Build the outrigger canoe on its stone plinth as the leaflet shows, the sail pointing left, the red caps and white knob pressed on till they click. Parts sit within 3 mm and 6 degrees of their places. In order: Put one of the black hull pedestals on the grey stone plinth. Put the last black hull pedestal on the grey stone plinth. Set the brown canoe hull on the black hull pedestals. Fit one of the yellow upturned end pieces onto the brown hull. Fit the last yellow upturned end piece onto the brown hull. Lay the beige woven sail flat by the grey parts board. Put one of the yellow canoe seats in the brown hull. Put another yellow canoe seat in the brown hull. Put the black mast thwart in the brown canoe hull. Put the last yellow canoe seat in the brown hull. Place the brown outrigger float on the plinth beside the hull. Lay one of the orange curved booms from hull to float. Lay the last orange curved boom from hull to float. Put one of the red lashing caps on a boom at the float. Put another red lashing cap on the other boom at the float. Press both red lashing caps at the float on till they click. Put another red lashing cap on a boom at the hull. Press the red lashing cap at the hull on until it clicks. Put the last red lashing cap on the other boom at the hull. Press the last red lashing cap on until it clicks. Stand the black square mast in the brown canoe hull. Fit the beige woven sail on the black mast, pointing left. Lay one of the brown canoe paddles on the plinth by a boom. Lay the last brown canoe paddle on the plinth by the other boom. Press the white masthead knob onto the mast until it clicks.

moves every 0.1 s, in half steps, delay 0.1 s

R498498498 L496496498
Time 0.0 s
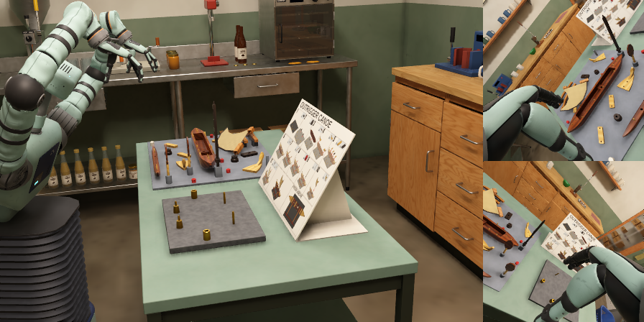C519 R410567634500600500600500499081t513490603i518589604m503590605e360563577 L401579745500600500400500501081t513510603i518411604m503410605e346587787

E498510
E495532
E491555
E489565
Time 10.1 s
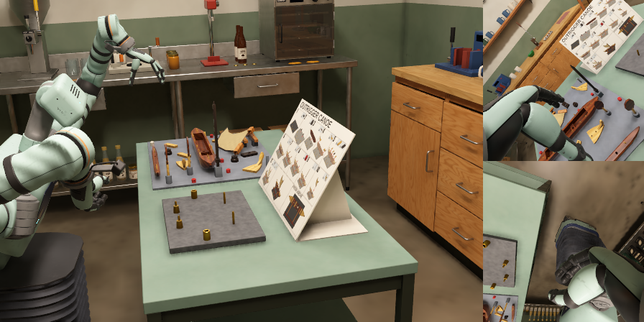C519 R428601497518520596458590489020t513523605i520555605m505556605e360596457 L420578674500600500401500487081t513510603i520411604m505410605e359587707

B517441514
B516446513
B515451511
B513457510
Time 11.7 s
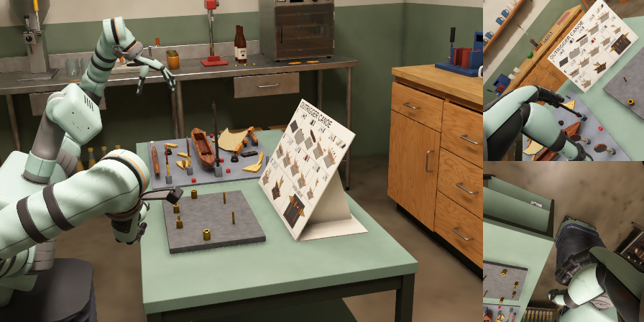C519 R451601467512520597459590486020t513523605i520555605m505556605e386596422 L431578642500600500402500480081t513510603i520411604m505410605e369587672

L511500518t500498501i500505501m500503500
L529502536t500492501i500511501m500508500
L548512556t500488501i500514501m500512500
L561522570t500489501i500512500m500512500
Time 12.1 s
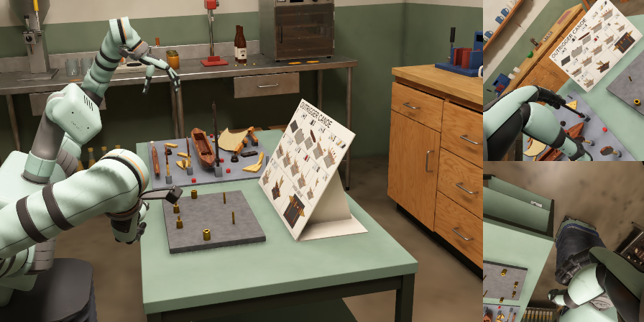C519 R451601467512520597459590486020t513523605i520555605m505556605e386596422 L436579648499600500402499480076t513507604i520420606m505416605e370588672

L563532575t500491500i500511500m500512500
L561538574t500495499i500511500m500512500
L560544572t500497498i500504500m500511500
L559548569t500492499i500505500m500505500
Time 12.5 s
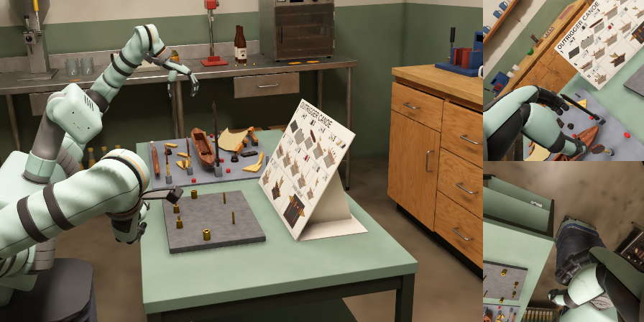C519 R451601467512520597459590486020t513523605i520555605m505556605e386596422 L452589666499600499402499480048t513495605i520434606m505433605e375592673

L559550568t500497500i500502500m500501500
L559552568t500491500i500508499m500505499
L557554567t500498500i500501500m500502500
L554558564t500495500
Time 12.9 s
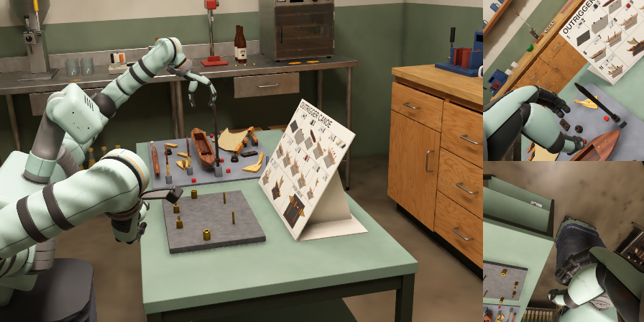C519 R451601467512520597459590486020t513523605i520555605m505556605e386596422 L465601681499600499402499480036t513487605i520439605m505437605e381596673

L551564561t500490498i500503499m500505499
L549570558t501478495i499510498m500510497
L545576553t500501500i500498500m500499500e535522494
L542580548t500507502
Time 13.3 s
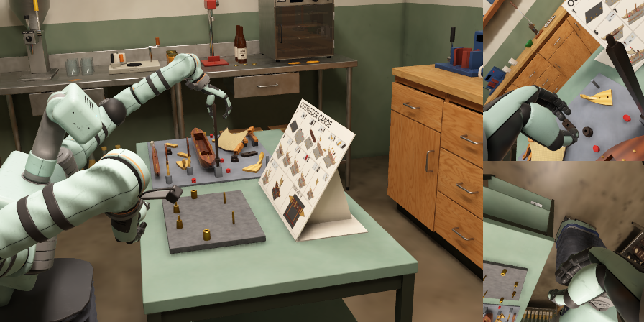C519 R451601467512520597459590486020t513523605i520555605m505556605e386597422 L476617694499600499402499480018t513474602i519444604m505443603e389601673

L538584542501498496500
L531588536
L521580527
L513570519
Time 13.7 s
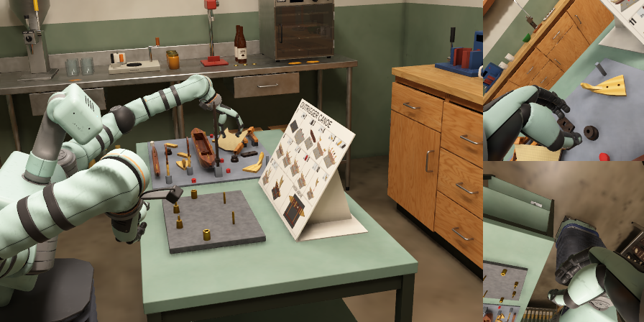C519 R451601467512520597459590486020t513523605i520555605m505556605e386597422 L483634702500600499402500480034t513484605i520437605m505437605e394606672

L506552508
L500532500
L498514499
hold
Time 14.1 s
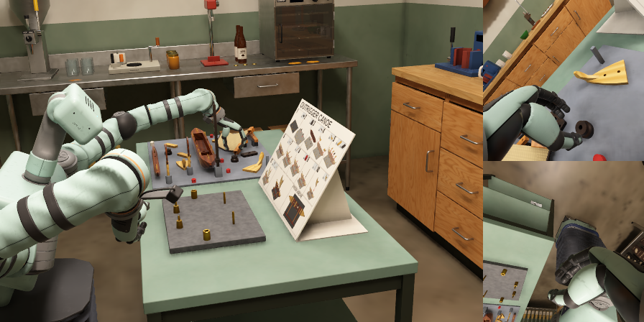C519 R451601467512520597459590486020t513523605i520555605m505556605e386597422 L485644703500600500402500480035t513484605i520437605m505437605e394612673

hold
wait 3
L495494496
hold
hold
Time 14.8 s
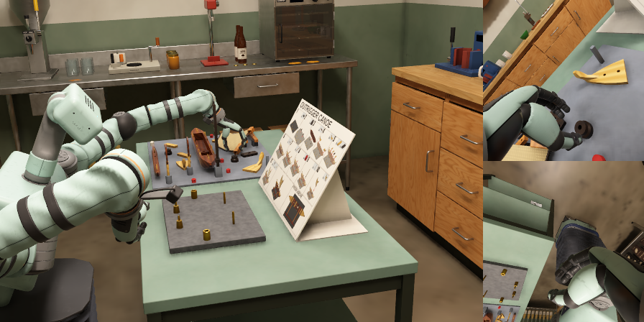C519 R451601467512520597459590486020t513523605i520555605m505556605e386597422 L485644703500600500402500480035t513484605i520437605m505437605e394612673

hold
L498510499
L498524499501500502500
L496526499
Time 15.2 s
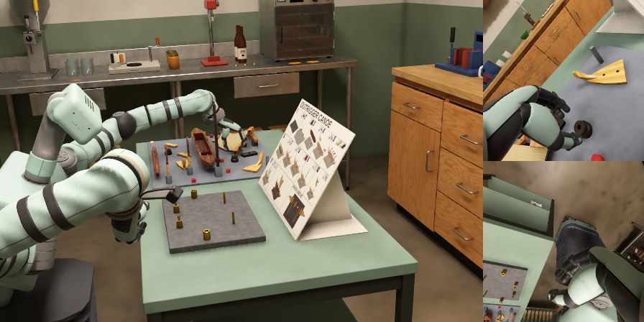C519 R451601467512520597459590486020t513523605i520555605m505556605e386597422 L485645703500600500402500480035t513484605i520437605m505437605e394612673

L497522497
L497516497
L498510499
hold
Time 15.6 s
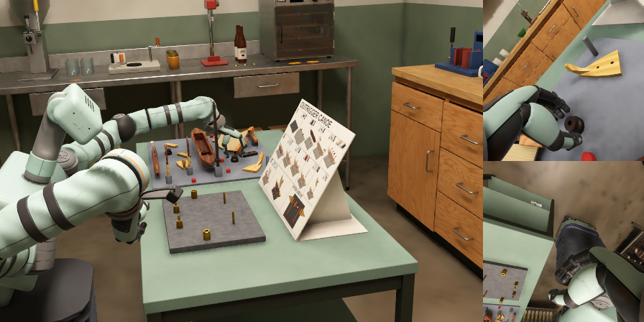C519 R451601467512520597459590486020t513523605i520555605m505556605e386597422 L485651703499600500402499480035t513484605i520437605m505437605e393614674

hold
Lt500495499i500503500m500502500
Lt500493499i500505500m500504500
Lt500494500i500505500m500504500
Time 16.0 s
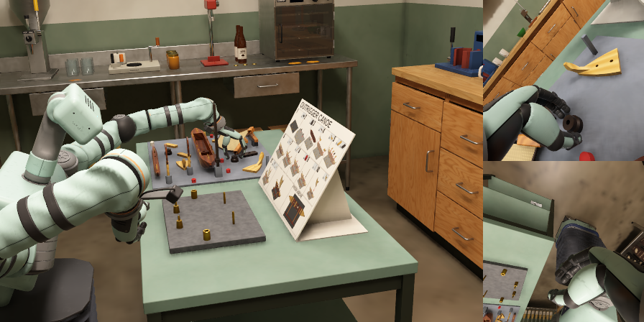C519 R451601467512520597459590486020t513523605i520555605m505556605e386597422 L485652703499600500402499480031t513482604i520438605m505438605e393614674

Lt500496500i500505500m500504500
Lt500497500i500505500m500504500
Lt500496500i500505500m500504500
Li500505500m500504500
